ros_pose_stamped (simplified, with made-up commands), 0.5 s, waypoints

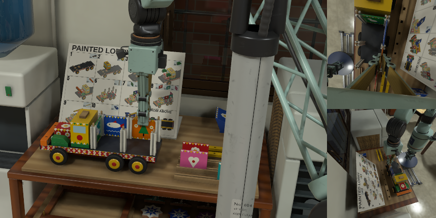R 715 476 144, 0 0 -100, 100 0 0, 3. Camera -606 243 756, 91 12 -40, 15 -99 4
pose: {position: {x: 0.7147, y: 0.4765, z: 0.1435}, orientation: {x: -0.708, y: -0.706, z: -0.001, w: 0.002}}
gripper: {position: 0.0027}

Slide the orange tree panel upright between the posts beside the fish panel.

pose: {position: {x: 0.7146, y: 0.4765, z: 0.1415}, orientation: {x: -0.708, y: -0.706, z: -0.002, w: 0.001}}
gripper: {position: 0.0176}
